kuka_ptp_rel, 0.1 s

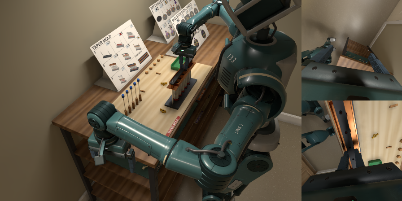R joints 105 70 -105 134 -87 86 -12, 324 -255 1035, 0 0 -100, 97 -25 0, 19. L joints 105 72 -95 89 -85 99 -77, 451 449 1108, 0 0 -100, 100 -8 0, 110. Torso joints 463. Base. Camera 202 853 1742, 21 -73 -65, -97 -23 -5

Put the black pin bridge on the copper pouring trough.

R: PTP_REL {A1 -0.76, A2 -0.03, A3 -0.36, A4 -0.01, A5 -0.92, A6 -0.61, A7 0.07}
R: GRIP(8.7)
